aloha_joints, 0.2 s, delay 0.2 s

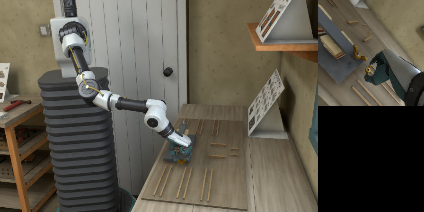R joints 16 45 61 58 -50 -25, 459 -587 852, 0 0 -100, 100 -3 0, 23, tips 15 20 124, 15 72 125, 7 44 64, -10 41 57, -22 41 51. Torso joints 440. Base. Camera 262 -1741 1486, 9 94 -32, 99 -11 -4
[0.271, 0.791, 1.065, 1.013, -0.869, -0.432, 0.24, 0.015, 0.020, 0.124, 0.015, 0.072, 0.125, 0.007, 0.044, 0.064, -0.010, 0.041, 0.057, -0.022, 0.041, 0.051, 0.440, 0.000, 0.000, 0.000]

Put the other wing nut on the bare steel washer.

[0.147, 0.948, 1.375, 0.991, -0.954, -0.102, 0.08, 0.015, 0.029, 0.123, 0.016, 0.063, 0.124, 0.007, 0.044, 0.063, -0.011, 0.042, 0.057, -0.021, 0.042, 0.051, 0.440, 0.000, 0.000, 0.000]
